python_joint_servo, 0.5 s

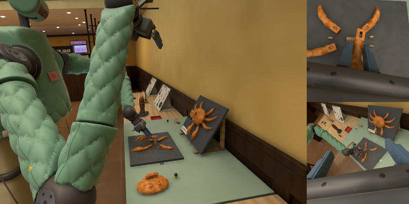R joints 41 43 1 133 -83 86 20, 585 -231 1520, 36 82 -45, 79 -52 -32, 110. L joints 75 53 -120 127 12 -61 -86, 605 193 948, 59 -11 -80, -19 -98 0, 22. Torso joints 910. Camera 527 -973 1469, 9 97 -24, 99 -11 -6
right.servo_j([0.716, 0.747, 0.015, 2.325, -1.448, 1.505, 0.350])
right.gripper.move(0.110)
left.servo_j([1.317, 0.920, -2.099, 2.223, 0.211, -1.062, -1.493])
left.gripper.move(0.022)
torso.move(0.910)

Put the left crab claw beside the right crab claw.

right.servo_j([0.718, 0.746, 0.011, 2.320, -1.450, 1.505, 0.348])
left.servo_j([1.303, 1.035, -2.180, 2.214, 0.090, -0.840, -1.618])
left.gripper.move(0.020)
